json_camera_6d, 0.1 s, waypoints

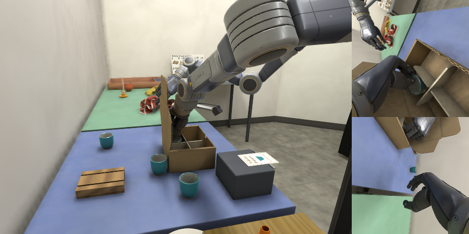R -72 -67 1014, -60 71 37, -25 28 -93, 36, tips 15 21 124, 24 72 125, 6 72 125, -10 40 66, -21 40 60. L -8 73 786, -35 89 31, -3 31 -95, 0, tips 15 -39 124, 24 -53 125, 7 -50 124, -10 -43 56, -22 -42 51. Base. Camera 374, -1 -95 -32
{"right": {"position": [-0.072, -0.067, 1.014], "rotation": [0.760, 0.649, -0.008, -0.249, 0.280, -0.927], "gripper": 0.036, "thumb": [0.015, 0.021, 0.124], "index": [0.024, 0.072, 0.125], "middle": [0.006, 0.072, 0.125], "ring": [-0.010, 0.040, 0.066], "little": [-0.021, 0.040, 0.060]}, "left": {"position": [-0.008, 0.073, 0.786], "rotation": [0.938, 0.338, 0.079, -0.033, 0.315, -0.949], "gripper": 0.000, "thumb": [0.015, -0.039, 0.124], "index": [0.024, -0.053, 0.125], "middle": [0.007, -0.050, 0.124], "ring": [-0.010, -0.043, 0.056], "little": [-0.022, -0.042, 0.051]}, "base": [0.000, 0.000, 0.000]}

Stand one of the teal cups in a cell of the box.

{"right": {"position": [-0.072, -0.067, 1.014], "rotation": [0.762, 0.647, 0.003, -0.239, 0.285, -0.928], "gripper": 0.037, "thumb": [0.015, 0.021, 0.124], "index": [0.024, 0.072, 0.126], "middle": [0.006, 0.072, 0.125], "ring": [-0.010, 0.040, 0.066], "little": [-0.021, 0.040, 0.060]}, "left": {"position": [-0.008, 0.075, 0.788], "rotation": [0.938, 0.338, 0.080, -0.032, 0.315, -0.949], "gripper": 0.000, "thumb": [0.014, -0.054, 0.119], "index": [0.023, -0.048, 0.123], "middle": [0.005, -0.042, 0.120], "ring": [-0.010, -0.042, 0.057], "little": [-0.022, -0.042, 0.051]}, "base": [-0.001, 0.000, 0.000]}
